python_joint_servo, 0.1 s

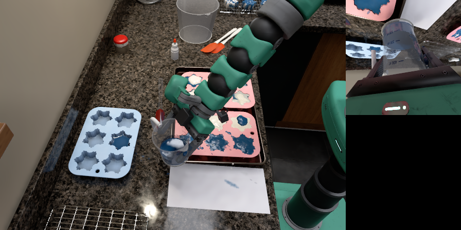R joints -22 9 18 27 -61 3 16, 652 185 1035, 54 34 -77, -57 82 -4, 92. Torso joints 373. Camera 610 618 1656, 6 -65 -76, -100 -10 0
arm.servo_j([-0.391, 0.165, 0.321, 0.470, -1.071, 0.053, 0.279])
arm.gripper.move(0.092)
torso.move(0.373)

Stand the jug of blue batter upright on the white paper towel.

arm.servo_j([-0.369, 0.152, 0.388, 0.502, -1.136, 0.032, 0.140])
arm.gripper.move(0.082)
